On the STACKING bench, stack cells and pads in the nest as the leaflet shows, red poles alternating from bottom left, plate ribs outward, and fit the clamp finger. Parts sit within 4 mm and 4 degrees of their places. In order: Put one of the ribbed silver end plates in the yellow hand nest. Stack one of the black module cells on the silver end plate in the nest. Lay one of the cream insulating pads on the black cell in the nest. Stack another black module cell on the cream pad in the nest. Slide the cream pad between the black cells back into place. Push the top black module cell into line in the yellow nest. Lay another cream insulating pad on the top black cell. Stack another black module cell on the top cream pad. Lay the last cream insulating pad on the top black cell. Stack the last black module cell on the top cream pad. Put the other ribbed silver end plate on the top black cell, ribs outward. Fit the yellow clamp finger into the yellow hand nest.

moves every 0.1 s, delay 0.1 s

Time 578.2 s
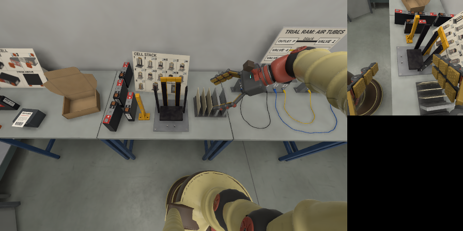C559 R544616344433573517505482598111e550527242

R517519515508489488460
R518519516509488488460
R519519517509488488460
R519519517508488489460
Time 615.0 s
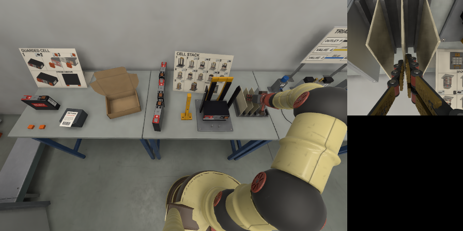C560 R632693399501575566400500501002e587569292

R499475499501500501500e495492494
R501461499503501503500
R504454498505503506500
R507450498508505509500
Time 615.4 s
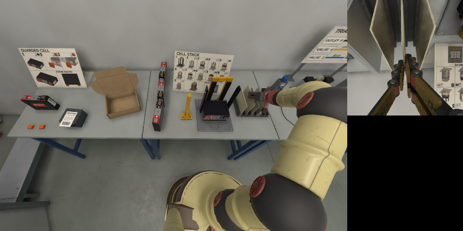C560 R632685399500574568400499502002e585565288

R508451497510506511500
R507453496512506513500
R505456495512506513500
R503459494512507512500
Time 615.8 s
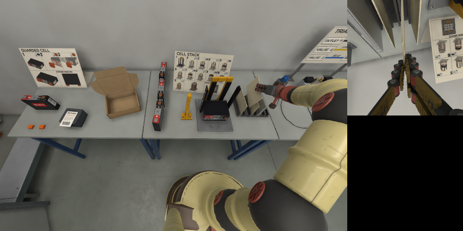C560 R636665398496563577402482509002e584558281

R500462493512507512500
R498466492513507513500
R497469491513507513500
R496472490513507512500
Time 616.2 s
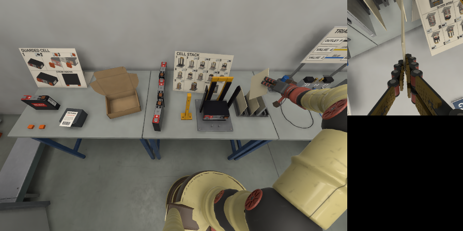C560 R636649396494548588408462514002e582554274

R494474489512506512500
R493476489512506513500
R491478488512507513500
R489480488512507513500
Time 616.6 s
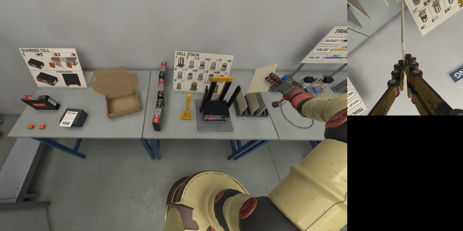C560 R635639392496530595419444514002e579553268

R487482487512507512500
R486484486512507512500
R485487485512507513500
R483489484512507513500
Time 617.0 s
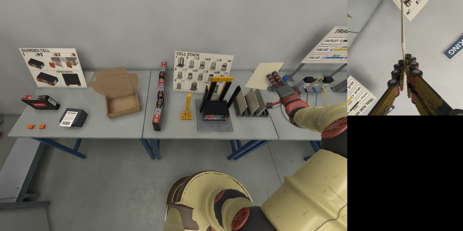C560 R630632386503513599432428511002e573552263

R481491484511507513500
R479494484511507513500
R477496483511507513500
R475499482510508514500
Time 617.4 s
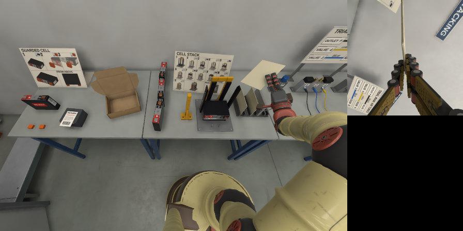C559 R623628380513498599448414505002e567552259

R473501482509508514500
R470503482509509513500
R467507481508509513500
R465511481507510513500
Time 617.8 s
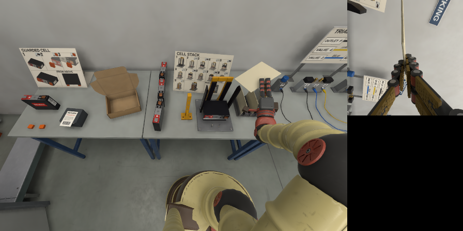C559 R612629373527488596467406498002e560552256

R464514482506510513500
R464515485504510512500
R465517488502510510500
R466517490501510508500
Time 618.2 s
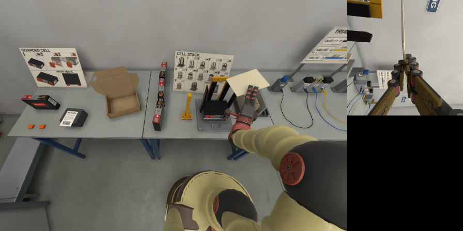C559 R597635366544487589485401494002e553553254

R467518492500509507500
R468519494498509507500
R468519496497510506500
R470518498496510505500
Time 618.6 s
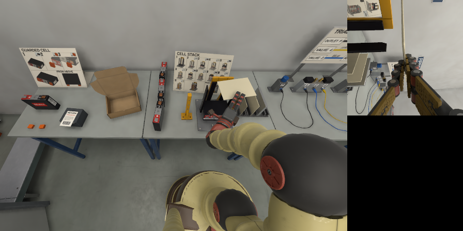C559 R583643362558494581495400496002e547555258

R474516500496508503500
R484509501497504502500
R495503501499501501500
hold
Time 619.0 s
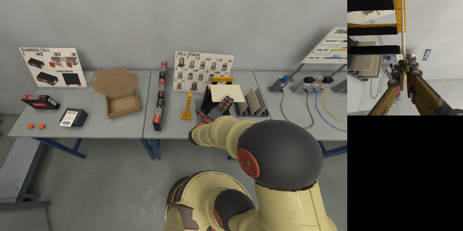C560 R573651361567501574500400501002e541557264

hold
hold
hold
hold
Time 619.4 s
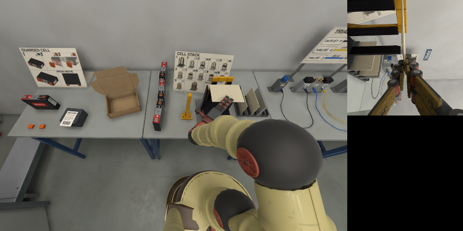C559 R572651361567501574500400502002e540557265

R501498499
hold
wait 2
R503503498501500500500
R505509498
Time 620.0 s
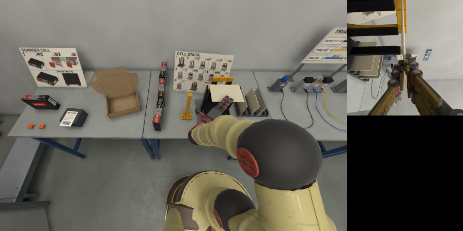C559 R572651362567501574500400502002e541557265

R504513498
R502515499
R501523498
R500531499
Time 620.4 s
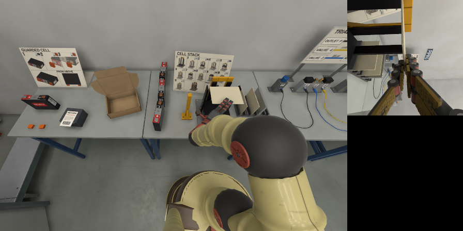C559 R574656361567501574500400501002e540561269

R501541498500500500500
R501546499
R501549498
R501549498
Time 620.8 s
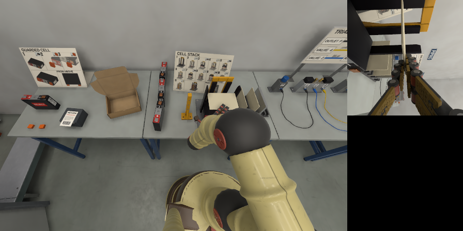C559 R574673362567500574499400500002e536573281

R501549498
R501547498
R501534498
R501520498
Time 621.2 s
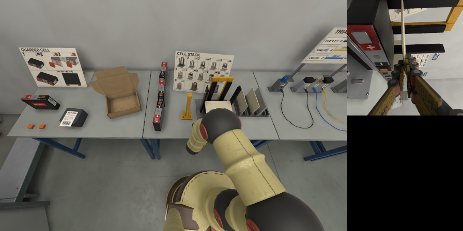C560 R574694361567499574499400500002e533592292

R501509498
R501505498500500501513
hold
R501500500e498502505
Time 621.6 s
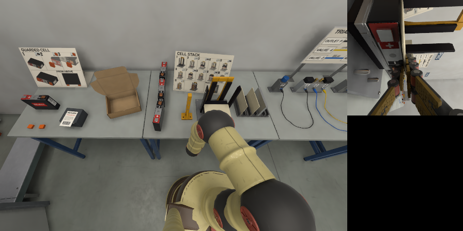C560 R574701361567500574500400500002e532597295

Re498501505
hold
hold
hold
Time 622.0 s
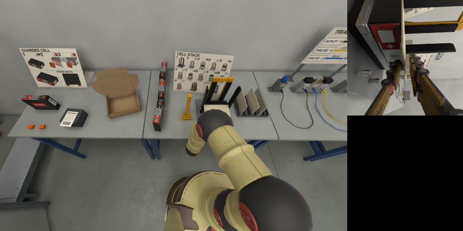C560 R574702361567500574500400500019e531598296

hold
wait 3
R501498498
hold
hold
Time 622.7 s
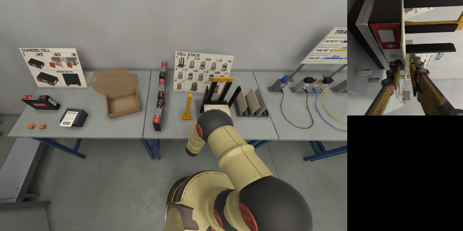C560 R574702361567500574500400500019e531598296

R501499499
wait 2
R501498491
R501498482
R501498476
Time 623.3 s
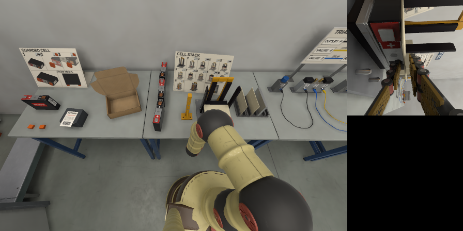C560 R574702360567501574500400501019e531598295

R501497477
R500493482
R498488489
R498488496
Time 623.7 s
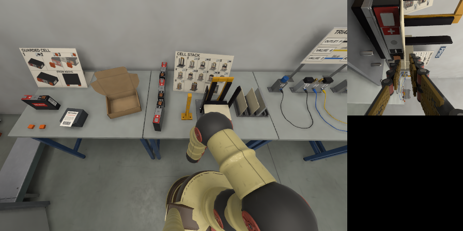C560 R574701351567501574500400501019e530596292

R498492503
R499497509
R500499515
R501499517
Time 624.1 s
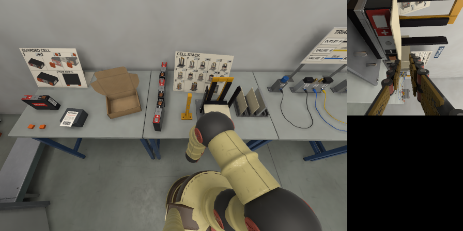C559 R573698352567501574500400500019e530594292

R501498518
R501498515
R501498512
R501498508
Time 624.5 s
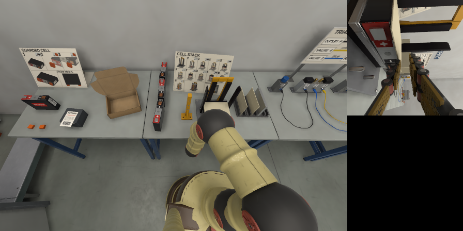C560 R573698360567500574500400500019e531595294

R500498505
hold
R501499500
hold
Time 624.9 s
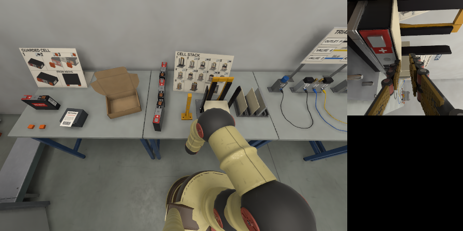C560 R573698363567500574500400500019e531595295

hold
R501498487
R499498475499500500500
R489497465495499499500
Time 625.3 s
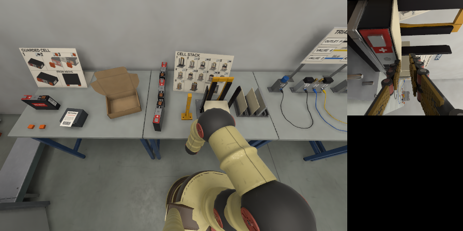C560 R573698361567501574500400501019e531595294

R477495462491498498540
R466491467488496496540
R460487478487494494540
R458485491486493492540
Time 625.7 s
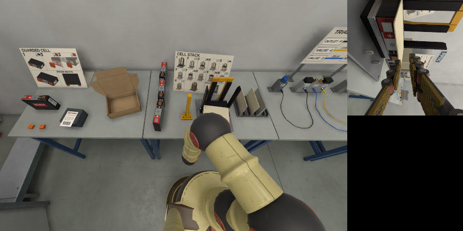C559 R564696347564508576497401512019e523587286

R459484501486492490540
R460483510487491489535
R460482515487491489500
R460482520487491489500
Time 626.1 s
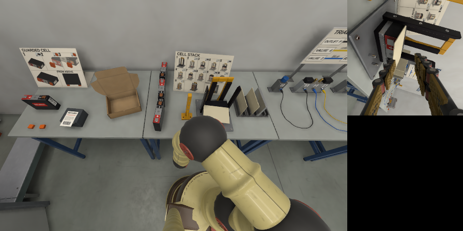C559 R546690346557515581481407530047e517577278

R461481523488491489500
R463481527488491489500
R463482530488490489500
R463482532488490489500
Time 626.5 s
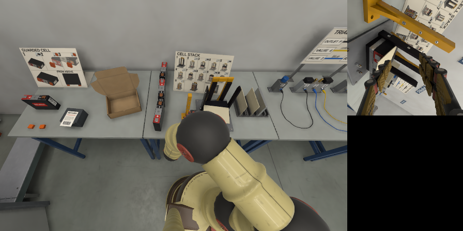C559 R530683356549522584462418543065e515568276

R464482534488490490500
R465482536488490490500
R466483537488490490500
R466484539488490490500
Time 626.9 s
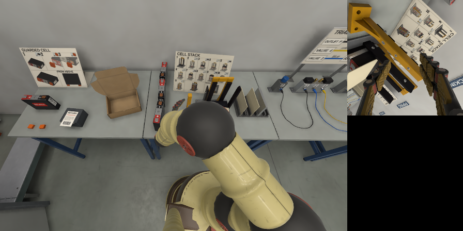C560 R514677371541530586443435550065e515561278

R468485541488491491500
R469486542488490491500
R470486543488490492500
R472488544489490492500
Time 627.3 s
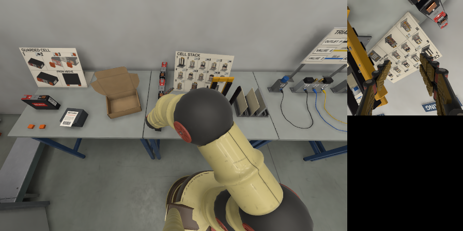C560 R500671389535540585428454552065e514558282

R473489545489490493500
R475491546489490493500
R476492548489489493500
R478495548489489493500
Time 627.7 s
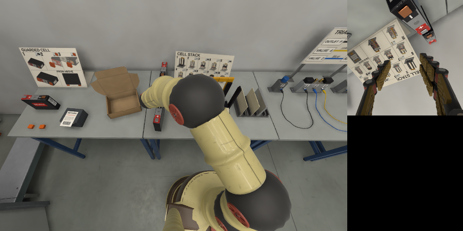C560 R488667408529550581417471547065e512558291

R480496549488489494500
R483500550488488495500
R487503551489488496500
R492508550490487496500
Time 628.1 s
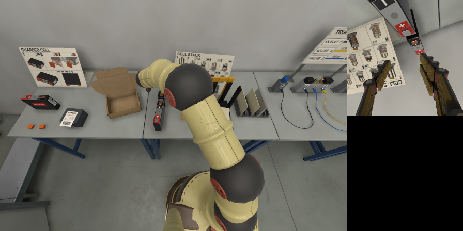C560 R479666430522562575408488537065e509562304

R495512549490487497500
R500517546490487498500
R504520542491488499500
R509521533493489499500
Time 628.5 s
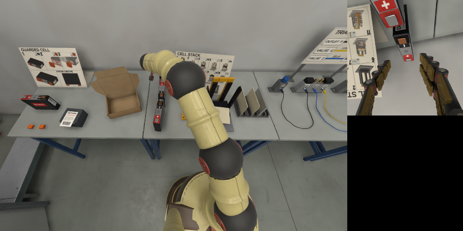C560 R476672451513573568402498521065e509573319

R510518524495491500500
R508510511498495501500
R504503502
hold
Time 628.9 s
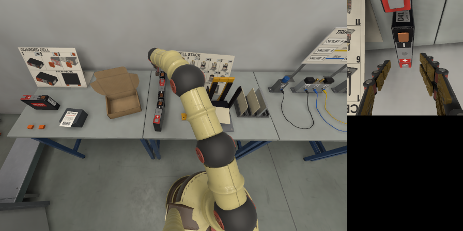C560 R479679461506578562400501509065e512583327

hold
hold
hold
hold
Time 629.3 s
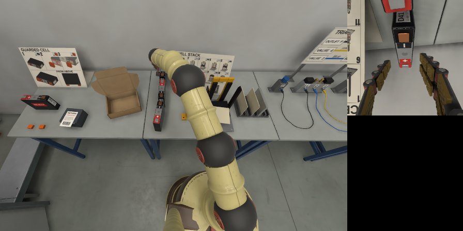C560 R479679462505578563400500508065e512584328

R502498498
hold
hold
hold
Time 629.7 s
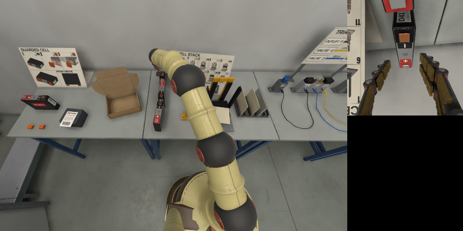C560 R479680462505578563400500508065e512584328

R501508500
R501518503
R501526508
R501524512
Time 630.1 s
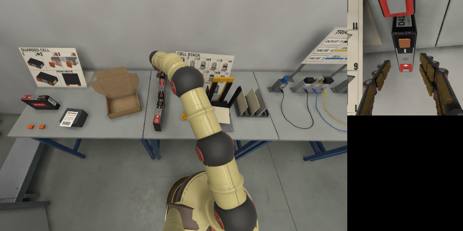C560 R479685463506578563400500509065e512587330

R502523511
R502519508501500501460
R502513505501500500460
R502506502501500500460
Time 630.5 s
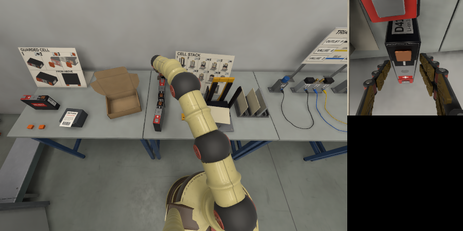C560 R479695468505578563400500509065e511597334

R501501500
hold
R501498498500500500460
R501498498500500500460
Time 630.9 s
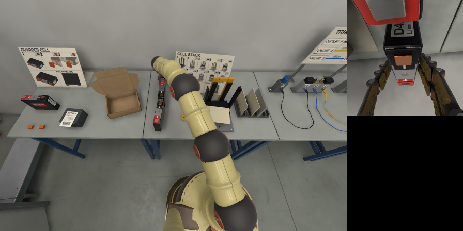C560 R479697469505577563400500509054e511599335

R501498498500500500460
R501498498500500500490
R501498498500500500490
R501498498500500500490
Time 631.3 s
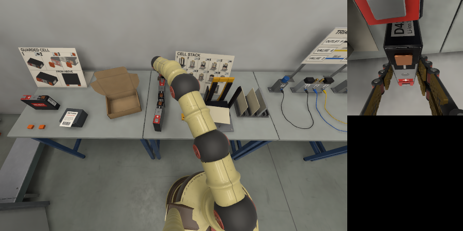C560 R479697469506577563400500509045e511600335

hold
R501496498
R501487498
R500474498500501501500
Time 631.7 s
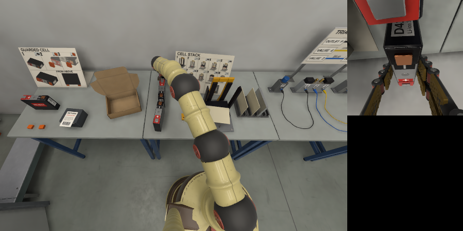C560 R480697469506578563400500509044e511599335

R497454497501505505500
R493434496504510509500
R492420492506513511500
R493424489505513512500
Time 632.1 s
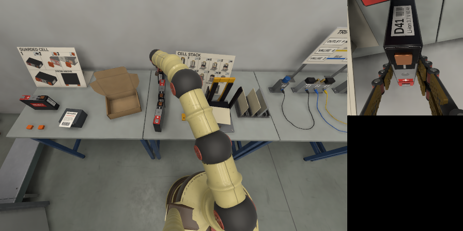C560 R478682466505578563402492519044e512591330

R495433489505513512500
R498441489506514512500
R501443487507514512500
R503443483507514512500
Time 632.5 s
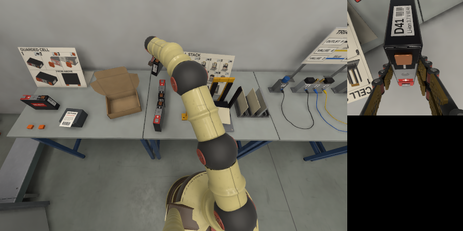C560 R476659462506575566411474537044e513577323

R506446477507514512500
R509450474508513512500
R512455472509513512500
R515459470509513512500
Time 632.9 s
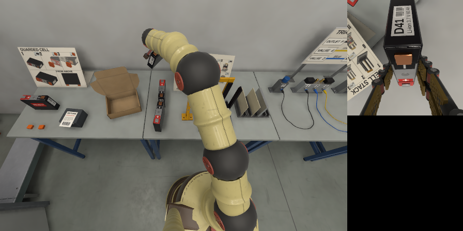C560 R479640454507568573426455549044e516562312

R518464467509513511500
R521466465510513511500
R525470461511513511500
R529474458511513510500
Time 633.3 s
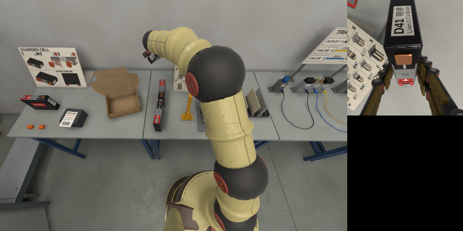C560 R487627441512559580444438555044e521549297

R532479456511512510500
R534483456512512509500
R537488456512511508500e513489471
R538492456511511508500e512491474
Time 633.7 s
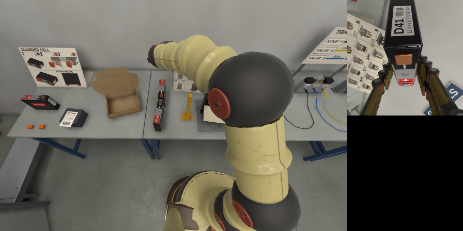C560 R500621424519548586462423552044e528541281

R539496457511511507500
R540498458512510506500
R540500458512510505500
R541501459511510505500
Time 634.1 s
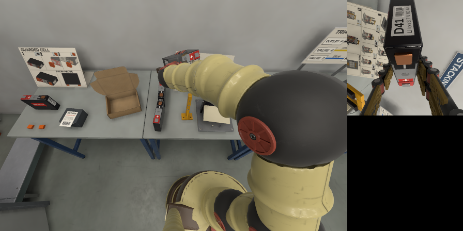C560 R515622406527537589476413544044e534537268

R541503460511510505500
R542506461512509504500
R542507461512509504500
R543508462512509503500
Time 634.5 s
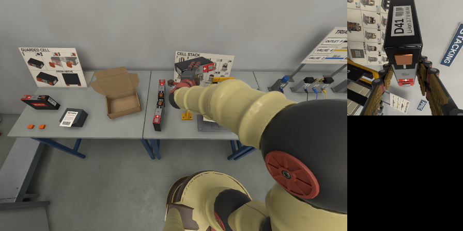C560 R531626390536527589487407534044e539537258

R543509463512510503500
R544511464512510503500
R545512466513510502500
R545512467513511502500
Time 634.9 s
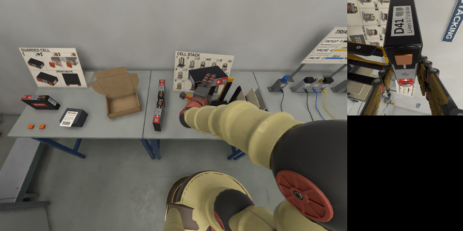C560 R548632376546517587495402521044e542539254

R545513468513511501500
R543511471513511501500
R539510476512510500500
R532507481511509500500
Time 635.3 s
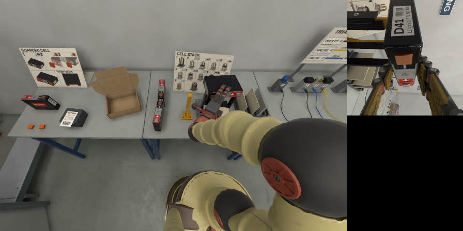C560 R566640364558505581500400506044e542544257

R519502489508506500500
R508497494
hold
hold
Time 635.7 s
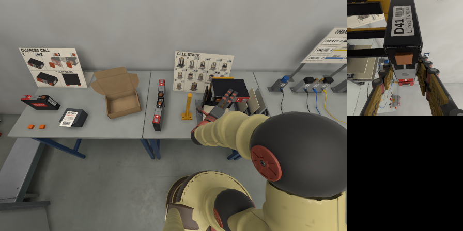C560 R572642360563501578501400501044e541548261

R503505498
R504516499503500498500
R503520499
R501516499
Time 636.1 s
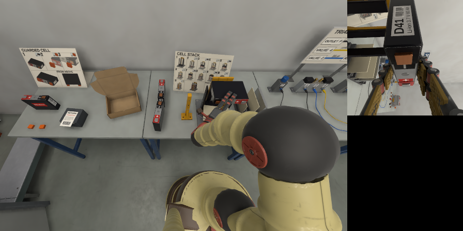C560 R573648360563500578500400501044e541550266

R501519498
R501527497
R501537498
R501543499503500500500
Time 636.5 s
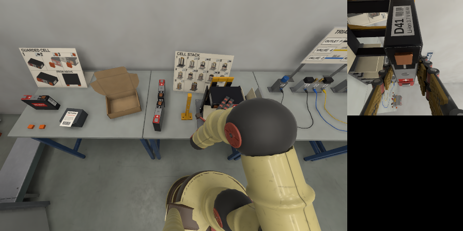C560 R573659360563500577499400500044e538558276

R501546499
R501545498
R501545497
R501543497
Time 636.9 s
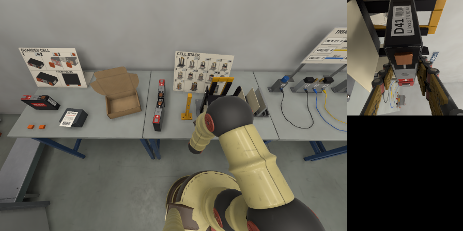C560 R573681360563500577499400500044e533575290

R501531497
R501516498
R501505498
R501508498501500499517
